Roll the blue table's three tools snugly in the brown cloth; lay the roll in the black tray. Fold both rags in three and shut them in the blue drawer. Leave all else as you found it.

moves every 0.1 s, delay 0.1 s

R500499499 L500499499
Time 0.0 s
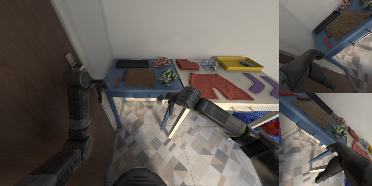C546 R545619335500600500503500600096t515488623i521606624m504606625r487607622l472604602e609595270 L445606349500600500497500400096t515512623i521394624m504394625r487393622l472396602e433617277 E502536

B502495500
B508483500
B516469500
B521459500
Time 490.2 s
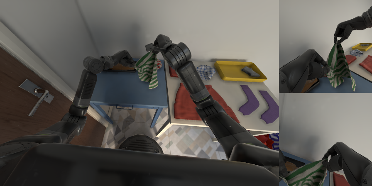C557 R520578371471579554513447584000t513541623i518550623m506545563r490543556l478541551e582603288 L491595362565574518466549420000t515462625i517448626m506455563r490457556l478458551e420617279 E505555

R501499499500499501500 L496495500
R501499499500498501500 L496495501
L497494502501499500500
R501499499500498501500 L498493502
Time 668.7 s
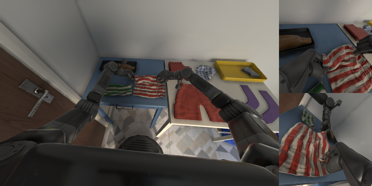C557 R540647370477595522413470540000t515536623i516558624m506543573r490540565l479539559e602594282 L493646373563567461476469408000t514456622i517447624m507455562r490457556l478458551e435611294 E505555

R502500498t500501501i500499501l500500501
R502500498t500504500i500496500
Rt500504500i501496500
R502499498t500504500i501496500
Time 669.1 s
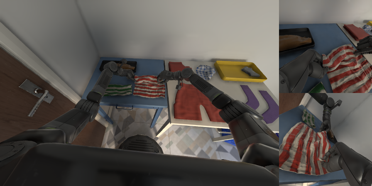C557 R541647370477595522413470540000t515537624i516557625m506543575r490540566l479539560e602594282 L493646373563567461476469408000t514456622i517447624m507455562r490457556l478458551e435611294 E505555

Rt500504500i501496500
Rt500504500i500496500
R500499499t499506500i500495499
Rt500507499i501494498
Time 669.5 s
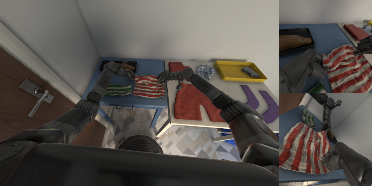C557 R541647369477595522413469540000t515539625i516554626m506543575r490540566l479539560e603594281 L493646373563567461476469408000t514456622i517447624m507455562r490457556l478458551e435611294 E505555

Rt500507499i501495499
Rt502516494i503483494m500500498r500500499l500500499
Rt503529486i505470485m500500497r500500497l500500497
Rt505539478i508461477m500500497l501500497
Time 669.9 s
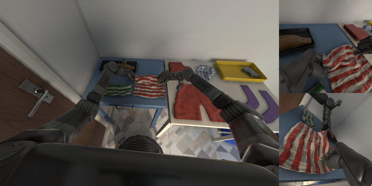C557 R542647369477595522413470540000t516541626i517553626m506543573r490540566l479539559e603594281 L493646373563567461476469408000t514456622i517447624m507455562r490457556l478458551e435611294 E505555

Rm500500497r500500497l501501497
Rm500500497r500500497l501501498
Rm500500497r500500497l500500498
Rm500500497r500500497l500500498
Rm500500497l500500498
Rt507536480m500500497r500501497l500501498
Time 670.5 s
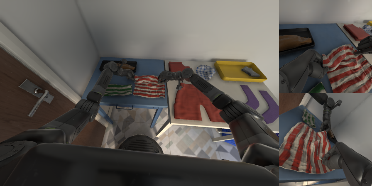C557 R542647369477595522413470540000t513543624i516554626m506543568r490540560l479540554e603594281 L493646373563567461476469408000t514456622i517447624m507455562r490457556l478458551e435611294 E505555

Rm500500497l500501498
R501499498r500501498
R503498497m500501498r500501498l500501499
R505498496l500501499
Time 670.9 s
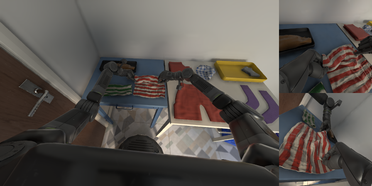C557 R542647369477595522413470540000t513543624i516553626m507543564r490541557l478541552e603594281 L493646373563567461476469408000t514456622i517447624m507455562r490457556l478458551e435611294 E505555

R505497495m500501499r499501499
R505497495r499501499
R505497495501500500500
R506497496r500501500
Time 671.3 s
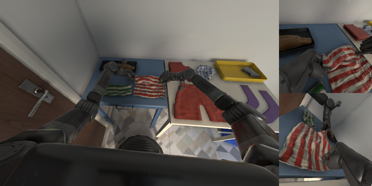C557 R544646368477595522413470540000t513543624i516553626m506545563r490542556l478542551e604594280 L493646373563567461476469408000t514456622i517447624m507455562r490457556l478458551e435611294 E505555

R506498496
R505497496
R505497495
R504497496
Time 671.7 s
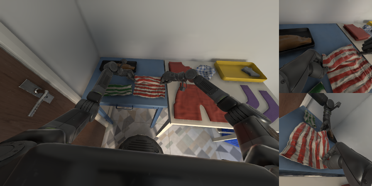C557 R546646367477595522413469540000t513543624i516553626m506545563r490543556l478542551e606594278 L493646373563567461476469408000t514456622i517447624m507455562r490457556l478458551e435611294 E505555

hold
R500499499
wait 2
R501499499 L499499497
R502500499 L499499495
